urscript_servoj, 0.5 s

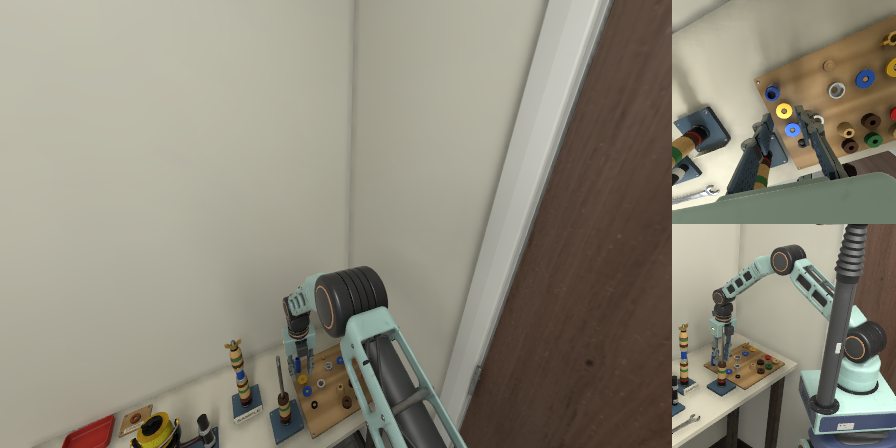R joints -37 58 5 77 -5 45 10, 487 384 56, 0 1 -100, 55 -83 0, 41. Torso joints 393. Base. Camera 10 156 799, 90 21 -38, 22 -97 0
servoj([-0.6494, 1.0185, 0.0786, 1.3426, -0.0907, 0.7780, 0.1696])
rq_move(180)
set_torso([0.393])
set_base([0.000, 0.000, 0.0000])

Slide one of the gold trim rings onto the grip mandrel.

servoj([-0.6511, 1.0649, 0.0760, 1.3286, -0.0930, 0.7458, 0.1707])
